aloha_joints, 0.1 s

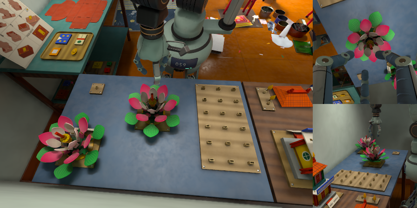R joints 23 3 120 5 49 19, 343 -138 270, 1 1 -100, 71 -70 0, 53, tips 0 -35 146, 30 17 146, -30 17 146. Torso joints 280. Base. Camera 687 -99 652, -50 -5 -86, -7 100 -1
[0.393, 0.050, 2.103, 0.085, 0.859, 0.336, 0.37, 0.000, -0.035, 0.146, 0.030, 0.017, 0.146, -0.030, 0.017, 0.146, 0.280, 0.000, 0.000, 0.000]

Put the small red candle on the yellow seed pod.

[0.398, -0.003, 2.123, 0.083, 0.897, 0.335, 0.38, 0.000, -0.035, 0.146, 0.031, 0.018, 0.146, -0.031, 0.018, 0.146, 0.280, 0.000, 0.000, 0.000]
